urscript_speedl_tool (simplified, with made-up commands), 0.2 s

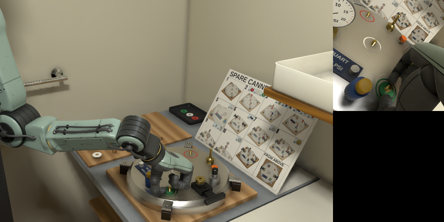R 28 641 865, 0 100 0, 85 -1 53, 14, tips 23 33 129, 23 78 131, 8 53 80, -13 50 71. Base. Camera 696, 1 41 91, 100 -3 0

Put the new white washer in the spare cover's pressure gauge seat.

speedl(in_tool([0.007, -0.002, -0.042, 0.00, 0.00, -0.05]), a=5)
rq_move(217)
set_thumb([0.000, -0.015, 0.000])
set_index([-0.002, 0.016, 0.000])
set_middle([0.000, 0.000, 0.008])
set_ring([0.000, 0.000, 0.000])
set_base([0.000, 0.000, 0.00])
